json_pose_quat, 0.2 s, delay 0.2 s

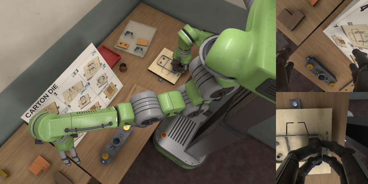R 246 -53 43, -5 0 -100, -100 1 5, 0, tips 18 -5 146, 18 5 146, -18 5 145, -18 -5 145. L 402 581 164, 0 0 -100, 71 -71 0, 126, tips 18 74 147, 18 -74 147, -18 -74 147, -18 74 147. Base. Camera 95 561 979, 25 -35 -90, -82 -57 0
{"right": {"position": [0.246, -0.053, 0.043], "rotation": [0.014, 0.705, -0.709, -0.017], "gripper": 0.000, "thumb": [0.018, -0.005, 0.146], "index": [0.018, 0.005, 0.146], "middle": [-0.018, 0.005, 0.145], "ring": [-0.018, -0.005, 0.145]}, "left": {"position": [0.402, 0.581, 0.164], "rotation": [0.000, -0.924, -0.383, 0.002], "gripper": 0.126, "thumb": [0.018, 0.074, 0.147], "index": [0.018, -0.074, 0.147], "middle": [-0.018, -0.074, 0.147], "ring": [-0.018, 0.074, 0.147]}, "base": [0.000, 0.000, 0.000]}

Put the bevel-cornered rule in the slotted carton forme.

{"right": {"position": [0.246, -0.053, 0.042], "rotation": [0.003, 0.705, -0.709, -0.007], "thumb": [0.018, 0.018, 0.131], "index": [0.018, -0.027, 0.124], "middle": [-0.018, -0.027, 0.124], "ring": [-0.018, 0.026, 0.123]}, "left": {"position": [0.401, 0.581, 0.164]}}
